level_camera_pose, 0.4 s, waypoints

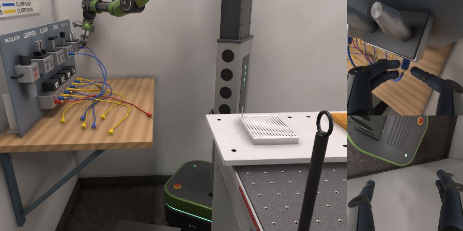R 306 723 1780, -40 92 3, -91 -40 -7, 126, tips 0 -75 146, 12 74 147, -12 74 147. L -541 261 1786, -18 88 -44, -25 39 88, 19, tips 0 19 130, 12 -17 131, -12 -18 130. Base. Camera 1346, 0 37 93, 100 1 0
R576681695460592503409460493126t500500500i500500500m500500500 L365565697482588456475539588019t500500500i500500500m500500500 B500500500

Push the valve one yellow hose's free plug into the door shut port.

L377563677484588456472539588023t500502500i500498500m500499500
